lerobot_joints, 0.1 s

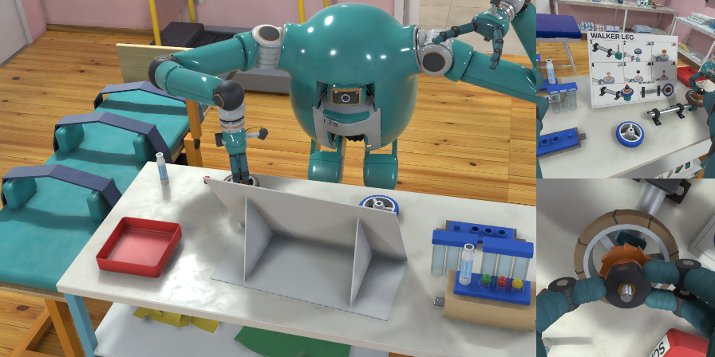R joints 102 73 -59 105 -83 99 -146, 502 -231 100, 0 0 -100, 92 38 0, 26, tips 0 -22 129, 12 20 130, -12 21 130. L joints 22 70 84 141 -69 81 -60, 316 306 374, 84 -51 -19, -50 -86 11, 126, tips 0 75 145, 12 -74 147, -12 -74 147. Torso joints 395. Base. Camera 1863 209 1128, -78 -21 -59, -20 98 -8
{"right_j1.pos": 101.7, "right_j2.pos": 72.6, "right_j3.pos": -59.5, "right_j4.pos": 104.5, "right_j5.pos": -82.8, "right_j6.pos": 98.6, "right_j7.pos": -146.0, "right_grip.pos": 20, "right_thumb_x.pos": 0.0, "right_thumb_y.pos": -22.4, "right_thumb_z.pos": 129.1, "right_index_x.pos": 11.5, "right_index_y.pos": 19.9, "right_index_z.pos": 130.4, "right_middle_x.pos": -11.5, "right_middle_y.pos": 20.6, "right_middle_z.pos": 130.4, "left_j1.pos": 22.1, "left_j2.pos": 70.1, "left_j3.pos": 84.0, "left_j4.pos": 141.4, "left_j5.pos": -69.3, "left_j6.pos": 81.3, "left_j7.pos": -59.6, "left_grip.pos": 100, "left_thumb_x.pos": 0.0, "left_thumb_y.pos": 75.2, "left_thumb_z.pos": 145.4, "left_index_x.pos": 11.5, "left_index_y.pos": -74.1, "left_index_z.pos": 146.5, "left_middle_x.pos": -11.5, "left_middle_y.pos": -74.1, "left_middle_z.pos": 146.5, "t1.pos": 395.3, "forward.pos": 0.0, "left.pos": 0.0, "turn_left.pos": 0.0}

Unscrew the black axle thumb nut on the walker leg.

{"right_j1.pos": 102.5, "right_j2.pos": 72.8, "right_j3.pos": -60.3, "right_j4.pos": 104.4, "right_j5.pos": -82.5, "right_j6.pos": 98.6, "right_j7.pos": -162.6, "right_grip.pos": 22, "right_thumb_x.pos": 0.0, "right_thumb_y.pos": -24.5, "right_thumb_z.pos": 129.2, "right_index_x.pos": 11.5, "right_index_y.pos": 21.4, "right_index_z.pos": 130.4, "right_middle_x.pos": -11.5, "right_middle_y.pos": 22.7, "right_middle_z.pos": 130.5, "left_j1.pos": 22.1, "left_j2.pos": 70.3, "left_j3.pos": 84.1, "left_j4.pos": 141.3, "left_j5.pos": -69.3, "left_j6.pos": 81.3, "left_j7.pos": -59.5, "left_grip.pos": 100, "left_thumb_x.pos": 0.0, "left_thumb_y.pos": 75.2, "left_thumb_z.pos": 145.4, "left_index_x.pos": 11.5, "left_index_y.pos": -74.1, "left_index_z.pos": 146.5, "left_middle_x.pos": -11.5, "left_middle_y.pos": -74.1, "left_middle_z.pos": 146.5, "t1.pos": 394.8, "forward.pos": 0.0, "left.pos": 0.0, "turn_left.pos": 0.0}
